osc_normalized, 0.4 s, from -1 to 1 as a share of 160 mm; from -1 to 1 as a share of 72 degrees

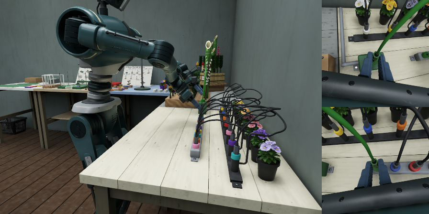R 478 133 87, 69 12 -72, 18 -98 1, 14. L 478 367 131, 67 -25 -70, -34 -94 1, 14. Base. Camera 527 -896 322, -24 95 -22, 97 24 0

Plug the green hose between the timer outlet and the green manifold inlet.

[-0.001, 0.004, -0.078, 0.007, 0.002, 0.000, 1.00, -0.002, 0.007, -0.083, -0.001, 0.007, 0.007, 1.00, 0.000, 0.000, 0.000]
